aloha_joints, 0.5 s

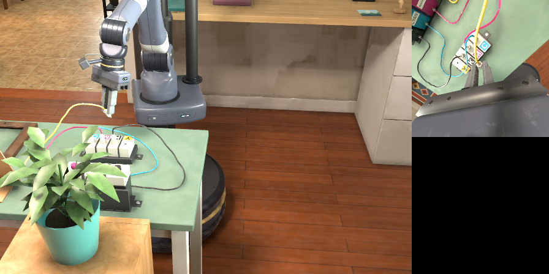R joints 18 29 66 -8 72 32, 557 -191 133, 16 -19 -97, -75 -66 1, 12. Torso joints 326. Base. Camera 1804 -137 802, -83 16 -53, 18 98 0
[0.314, 0.514, 1.154, -0.134, 1.264, 0.556, 0.11, 0.326, 0.000, 0.000, 0.000]

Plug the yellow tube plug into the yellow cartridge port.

[0.229, 0.429, 1.448, -0.200, 0.639, 0.323, 0.00, 0.326, 0.000, 0.000, 0.000]
